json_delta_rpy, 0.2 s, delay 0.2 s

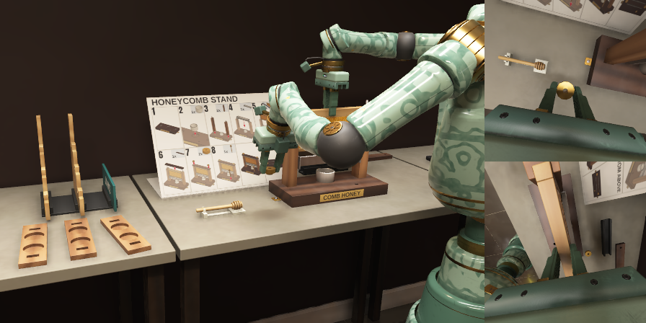R 478 -27 255, 0 0 -100, 87 -50 0, 20. L 507 246 133, 29 -17 -94, -51 -86 0, 31. Base. Camera -179 1292 509, 57 -77 -28, -80 -60 2

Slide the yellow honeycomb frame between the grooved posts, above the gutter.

{"right": {"position": {"x": 0.2, "y": -0.6, "z": -2.2}, "grip": 0.07}, "left": {"grip": 0.19}}
